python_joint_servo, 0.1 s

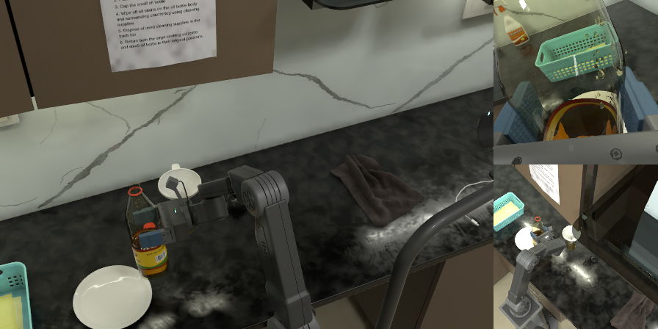R joints -6 22 114 95 79 -128, 368 224 223, 9 99 -7, 99 -10 -13, 74. Camera -607 398 1336, 67 -30 -68, -40 -92 2
arm.servo_j([-0.107, 0.377, 1.986, 1.665, 1.385, -2.232])
arm.gripper.move(0.074)

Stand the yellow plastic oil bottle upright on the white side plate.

arm.servo_j([-0.216, 0.401, 1.982, 1.775, 1.333, -2.360])
arm.gripper.move(0.069)
